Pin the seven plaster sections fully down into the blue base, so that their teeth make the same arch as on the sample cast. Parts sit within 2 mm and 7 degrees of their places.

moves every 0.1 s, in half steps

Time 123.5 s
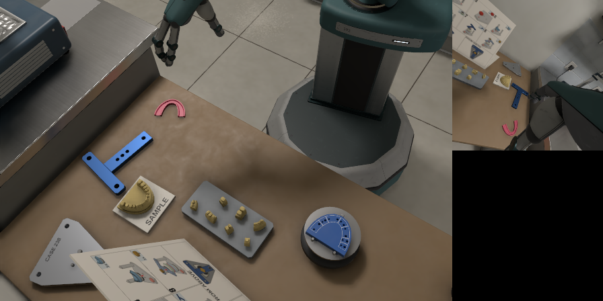C559 R472645398500600499416500446096t515488623i521606624m504606625e566573464

hold
Rm500498500
Ri498500500m500481499
Ri496500500m500456485
Ri495500500m501445462
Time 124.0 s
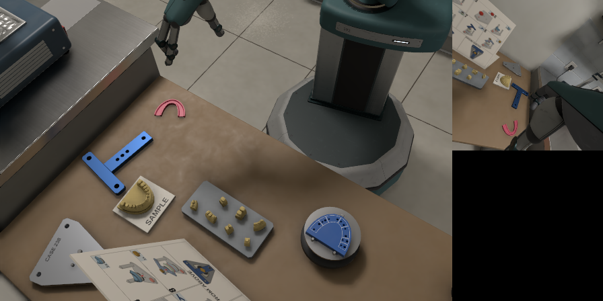C559 R472645398500600499416500446086t515488623i518605624m504573617e566573464

Rm502459456
Ri498500500
Rm501496487
Rm501499493
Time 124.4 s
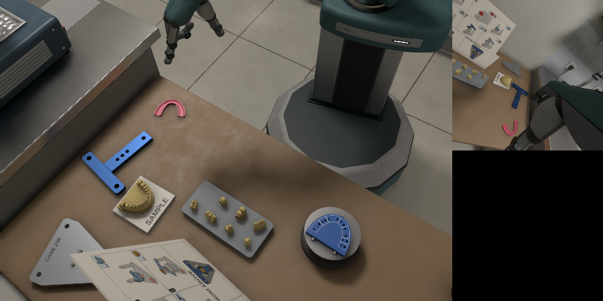C559 R472645398500600499416500446072t515488623i516605624m506544579e566573464

Rt500501500i499499500
R500502497t500511501i499489501
R501506492t500514501
R503514483499498498500t500515501i500486501
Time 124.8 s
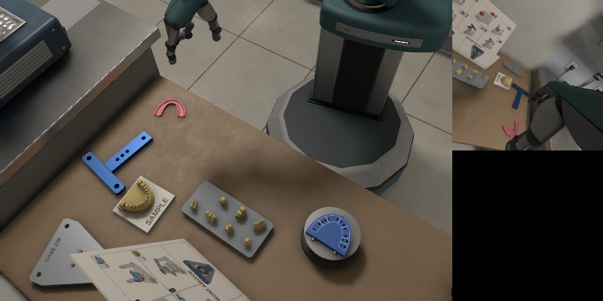C559 R472646397501600499416500446058t515497624i515596625m507543575e565573464

R503522473t500513500i500487500
R504530460496498498500t500513500i501487500
R506538449495498496500t500513500i500489500
R507542444495498496500t500512500i500488500
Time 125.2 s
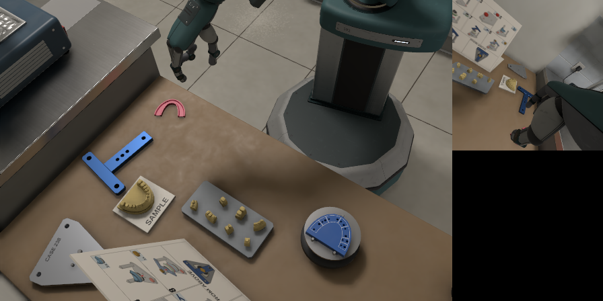C559 R473653388503600497417501444032t515515624i515579625m507543575e561574460

R507546441495496496500t500510500i500488500
R509548440495496496500t500509500i500488500
R509548440495498496500t500509500i500495500
R509548440495498496500t500503500i500495500
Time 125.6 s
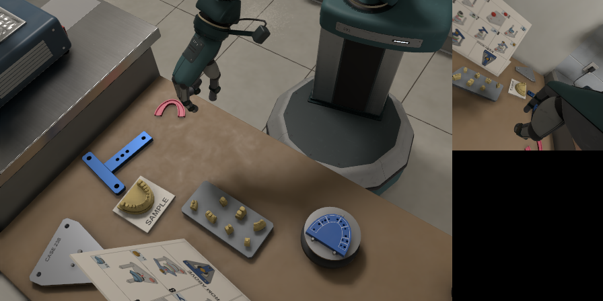C559 R474663375506600494418501443015t515526625i515567625m507543575e555576453

R509548440497498495500t500504500
R509546440497498495500t500502499i500496499m500500499
R509546440495500496500t501511497i502489497m500500497
R509542440495500496500t500504499i500496499m500500499
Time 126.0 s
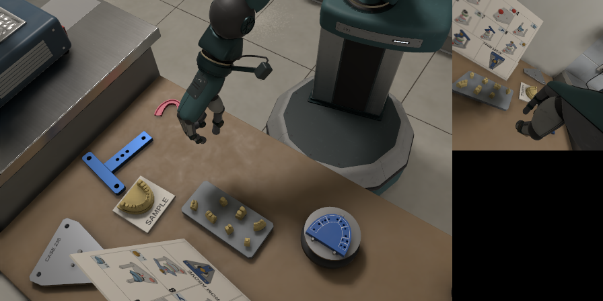C559 R476672364509599492419503442008t516530624i516562624m507543574e549580444

R509540440495500496500t500508498i501493498m500500498
R509536440495500496500t499495501i499505501m500500501
R509532440497500495500t499496502i499506502
R508526445497500495500
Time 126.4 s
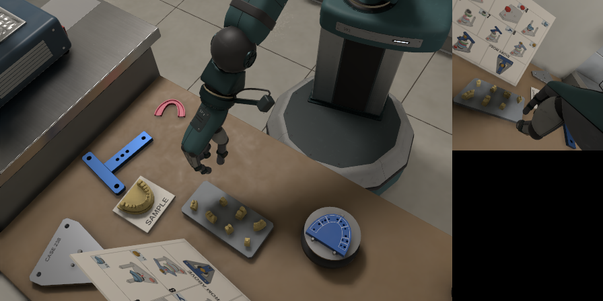C559 R478680351513599489419504442007t515531624i516561624m507543573e544586435

R507524451t500498501
R507520458496500498500
R504516465
R504510475499500498500
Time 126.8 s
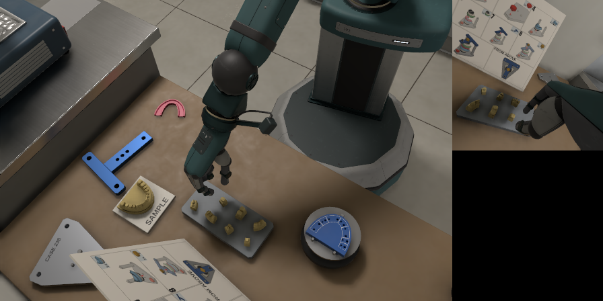C559 R479685341515598488419505441010t515529625i515564626m507543574e541590429

R502506486
R501502492
hold
R500500500
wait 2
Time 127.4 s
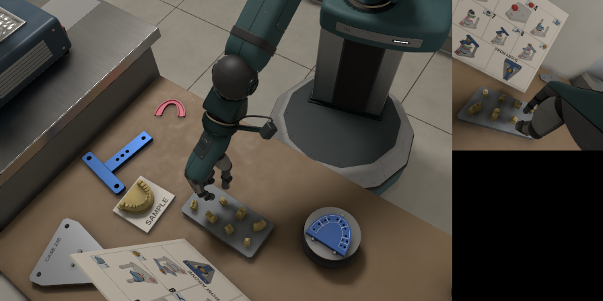C559 R479685340516598487419505441010t515529625i515564626m507543574e541592428

R502502499
R505512494500500500500
R509524489500498500500
R509530491
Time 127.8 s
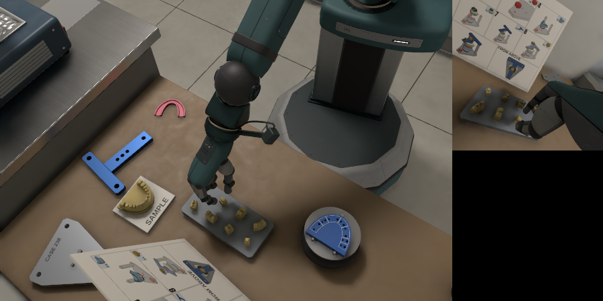C559 R480688339516598487420505441010t515529625i515564626m507543574e541593426

R505528497
R500522500
R500514500
R500506500
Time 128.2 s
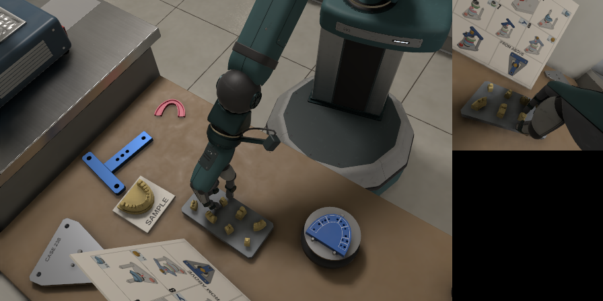C559 R481693338516598487420505441010t515529625i515564626m507543574e540594425

hold
hold
Rt500506500i500494500
hold
Rt500506500i501494500
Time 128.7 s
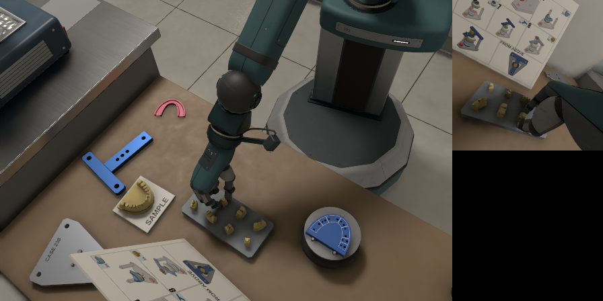C559 R481693338516598487420505441003t515534625i516559626m507543574e539594425

Rt500505500i501494500
Rt500501500i500498500
Rt501504498i501495498
Rt501508497i502491496m500500497
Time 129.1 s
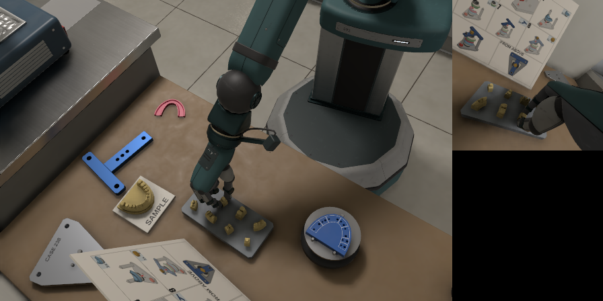C559 R481693338516598487420505441000t515535624i516558626m507543574e539594425

Rt501511496i502489496
Rm500500497
Rm500500497
Rm500500497
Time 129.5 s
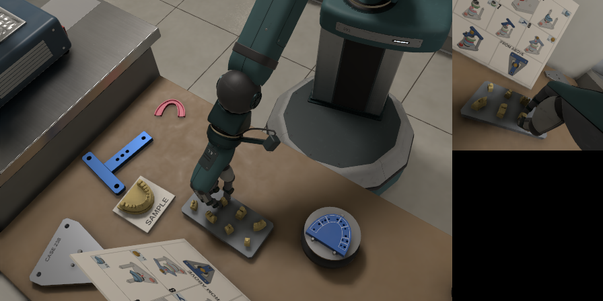C559 R481693338516598487420505441000t515536624i516557626m507543570e539594425

Rm500500497
hold
Rm500500497
hold
R500498500
